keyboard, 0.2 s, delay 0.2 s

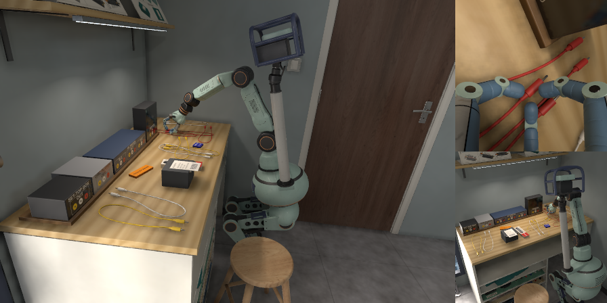R -326 558 1589, -56 83 0, -42 -28 86, 22, tips 0 -18 133, 17 10 133, -17 10 133. Base. Camera 569, 3 39 92, 100 -7 0

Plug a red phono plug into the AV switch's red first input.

> x13 thumb 0 2 0 index -4 -1 0 middle 2 -1 0
